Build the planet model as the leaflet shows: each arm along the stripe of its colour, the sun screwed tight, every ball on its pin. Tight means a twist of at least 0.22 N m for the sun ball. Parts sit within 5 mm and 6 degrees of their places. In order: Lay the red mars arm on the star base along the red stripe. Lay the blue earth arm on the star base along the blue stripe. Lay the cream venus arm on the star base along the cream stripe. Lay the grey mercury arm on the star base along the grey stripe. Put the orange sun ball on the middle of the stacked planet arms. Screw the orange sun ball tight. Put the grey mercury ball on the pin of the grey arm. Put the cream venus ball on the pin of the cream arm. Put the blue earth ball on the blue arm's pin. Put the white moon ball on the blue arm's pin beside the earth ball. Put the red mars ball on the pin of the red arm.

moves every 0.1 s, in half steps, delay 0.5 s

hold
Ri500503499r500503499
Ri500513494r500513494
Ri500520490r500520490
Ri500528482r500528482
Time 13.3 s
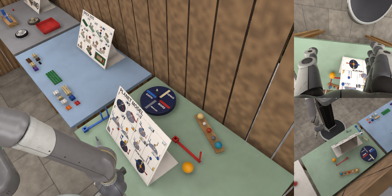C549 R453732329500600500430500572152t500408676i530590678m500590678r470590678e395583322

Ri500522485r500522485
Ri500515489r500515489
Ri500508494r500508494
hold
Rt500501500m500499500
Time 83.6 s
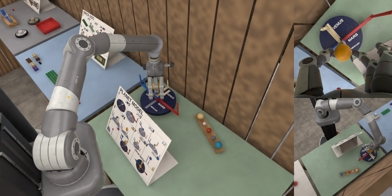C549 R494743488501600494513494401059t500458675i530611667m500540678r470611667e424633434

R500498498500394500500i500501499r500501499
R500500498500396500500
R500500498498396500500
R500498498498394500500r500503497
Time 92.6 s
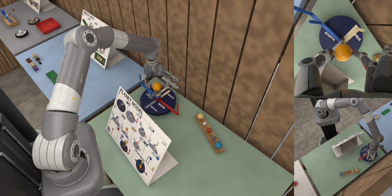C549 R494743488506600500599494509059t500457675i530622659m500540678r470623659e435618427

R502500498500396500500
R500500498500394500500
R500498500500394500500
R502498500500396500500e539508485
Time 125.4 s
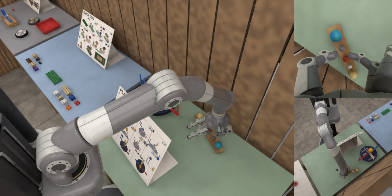C549 R565766415499600500400499509028t500474658i530625657m500525660r470625657e505632372

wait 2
R500510500
R502520502
R502530502
R502532500
R500526500
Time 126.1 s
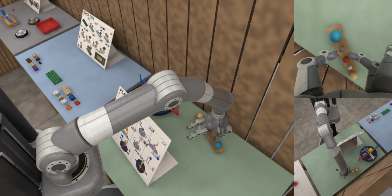C549 R565767415499600500400499510028t500474658i530625657m500525660r470625657e505632372

R500516500
R500508500
hold
hold
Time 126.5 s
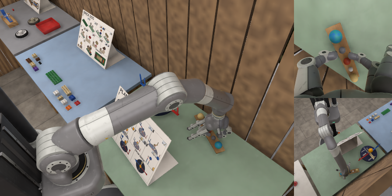C549 R565772415499600500400499510028t500474658i530625657m500525660r470625657e506637373

hold
Rt500508500m500491500
Rt500501500m500498500r500499501
Rt500502499i500496503m500496498r500496504
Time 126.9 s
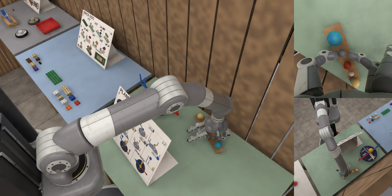C549 R565775415499600500400499510028t500474658i530625657m500525660r470625657e506638373

Rt500503500i500500499m500495500r500500501
Rt500508500i500501499m500495500
Rt500504500
Rt500499500m500499500
Rt500500498i500497503m500496497r500499500
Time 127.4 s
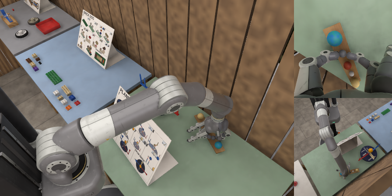C549 R565775415499600500400499510021t500476658i530624658m500520660r470624657e506638373

Rt500501498i500493506m500495497r500496504
Rt500503498i500493506m500494497r500494505
Ri500492506r500494504
Ri500492506m500494498r500493505
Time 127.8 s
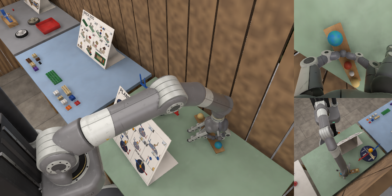C549 R565774415499600500400499510015t500479658i530625656m500518661r470624658e506638373

Ri500492506r500492506
Ri500492505r500492505
Rt500504499i500492505r500492505
R500496500i500492505r500493504
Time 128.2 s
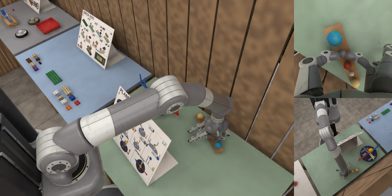C549 R565775415499600500400499510015t500478658i530618663m500517659r470617664e506638373

R500490500i500492505r500492504
R498482500i500492505r500493504
R496474500i500494503r500494503
R480468503500504500500r500495502
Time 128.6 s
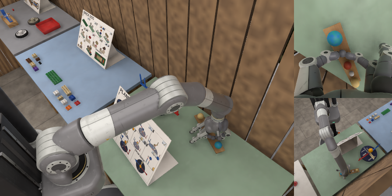C549 R565775415499600500400499510015t500478658i530608669m500516660r470607670e506638373

R454462510500508500500
R429458521500510502500t500503498i500498501r500497501
R413456531500510502500
R406454538500510500500
